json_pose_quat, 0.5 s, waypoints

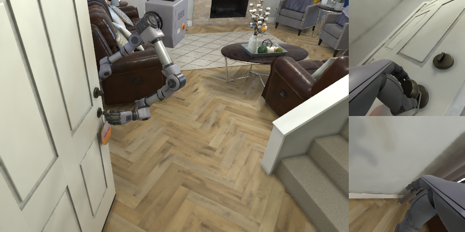R 567 64 726, 0 0 -100, 100 0 0, 96, tips 15 -12 123, 26 105 124, 5 106 125, -16 106 122, -40 102 103. L 181 483 889, 98 22 -1, 21 -92 -33, 42, tips 17 -18 124, 23 -76 125, 5 -75 126, -13 -68 122, -33 -69 109. Base. Camera -577 1555 1820, 25 -77 -59, -94 -33 4
{"right": {"position": [0.567, 0.064, 0.726], "rotation": [0.000, -0.707, -0.707, 0.000], "gripper": 0.096, "thumb": [0.015, -0.012, 0.123], "index": [0.026, 0.105, 0.124], "middle": [0.005, 0.106, 0.125], "ring": [-0.016, 0.106, 0.122], "little": [-0.040, 0.102, 0.103]}, "left": {"position": [0.181, 0.483, 0.889], "rotation": [0.195, -0.708, 0.041, -0.677], "gripper": 0.042, "thumb": [0.017, -0.018, 0.124], "index": [0.023, -0.076, 0.125], "middle": [0.005, -0.075, 0.126], "ring": [-0.013, -0.068, 0.122], "little": [-0.033, -0.069, 0.109]}, "base": [0.000, 0.000, 0.000]}

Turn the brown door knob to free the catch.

{"right": {"position": [0.567, 0.065, 0.727]}, "left": {"position": [0.183, 0.484, 0.890], "rotation": [0.194, -0.708, 0.039, -0.678], "gripper": 0.028, "thumb": [0.023, -0.062, 0.107], "index": [0.021, -0.050, 0.118], "middle": [0.005, -0.058, 0.121], "little": [-0.033, -0.068, 0.109]}}
